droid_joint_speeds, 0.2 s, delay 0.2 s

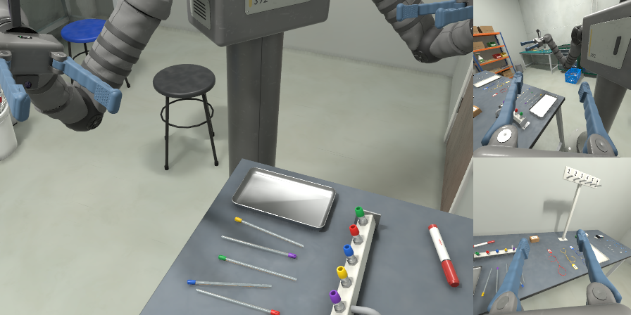R joints -5 34 64 128 -121 89 -66, 420 -527 380, 97 21 -11, 24 -91 35, 106. L joints 27 31 -1 113 -89 114 -100, 382 138 348, -30 -95 -7, -91 31 -28, 124. Camera 938 -576 676, -68 38 -63, 49 87 -1

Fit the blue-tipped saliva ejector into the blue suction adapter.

[-0.17, 0.39, -0.55, 0.20, -0.46, 0.08, 0.38, 0.44, 0.00, 0.00, 0.00, 0.00, 0.00, 0.00, 0.00, 0.00]
